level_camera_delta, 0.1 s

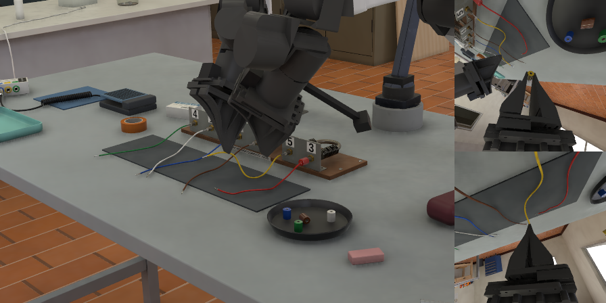R -15 414 1202, -33 83 -45, 62 -17 -77, 0. L 46 369 1060, -49 76 43, -26 34 -90, 11. Camera 1293, -1 33 94, 100 4 0

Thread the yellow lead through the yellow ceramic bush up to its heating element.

R510491503486501507500 L479495527514494504496
